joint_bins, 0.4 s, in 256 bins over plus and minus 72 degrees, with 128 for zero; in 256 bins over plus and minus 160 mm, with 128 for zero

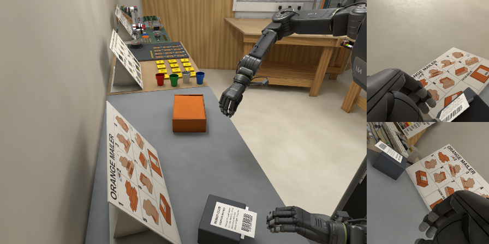R joints 75 57 -104 112 60 -21 14, 484 -120 965, 12 17 -98, 57 79 21, 10, tips 13 28 104, 18 50 105, 3 50 105, -10 51 102, -23 53 92. L joints -1 74 -61 109 -92 -52 148, 405 300 909, 73 -19 -65, -63 17 -76, 16, tips 13 -25 104, 18 -54 105, 4 -53 105, -11 -54 102, -23 -56 92. Torso joints 823. Base. Camera 601 670 1463, 7 -82 -57, -100 -8 -1

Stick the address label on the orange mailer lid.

128 128 128 128 128 128 128 32 128 128 128 128 128 128 128 128 128 128 128 128 128 128 128 134 109 126 102 108 116 143 50 128 128 128 128 128 128 128 128 128 128 128 128 128 128 128 128 128 128 128
